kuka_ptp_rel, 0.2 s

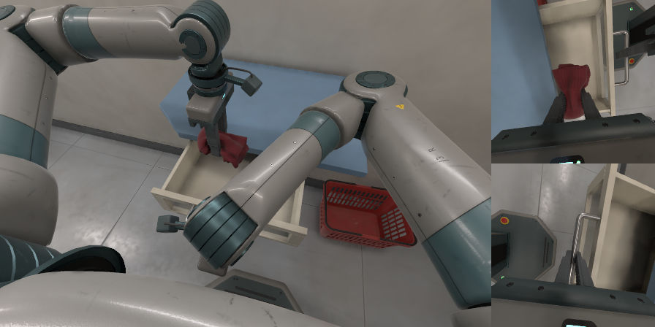R joints 85 -12 -99 139 66 -98 61, 267 108 746, 26 14 -96, 97 -2 26, 12. L joints 93 42 -82 132 98 -97 -2, 445 171 853, 1 1 -100, -100 4 -1, 33. Torso joints 535. Base. Camera 125 20 1250, 57 15 -81, 25 -97 0

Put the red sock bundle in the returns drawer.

R: GRIP(0.0)
L: PTP_REL {A1 -4.34, A2 1.32, A3 -2.30, A4 3.07, A5 -6.02, A6 1.95, A7 1.83}
L: GRIP(32.8)
